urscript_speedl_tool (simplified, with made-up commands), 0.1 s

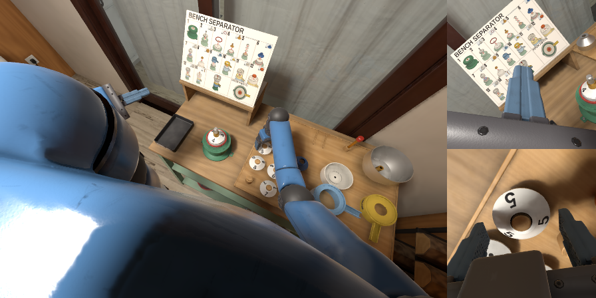R 210 783 415, 0 100 0, 95 0 31, 86. L -235 399 383, 71 21 67, 39 67 -63, 0. Base. Camera 852, 0 90 44, 100 0 0

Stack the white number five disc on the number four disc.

right: speedl(in_tool([0.001, -0.004, 0.065, 0.00, 0.00, 0.00]), a=5)
right: rq_move(21)
left: speedl(in_tool([0.000, 0.000, 0.000, 0.00, 0.00, 0.00]), a=5)
left: rq_move(255)
set_base([0.000, 0.000, 0.00])
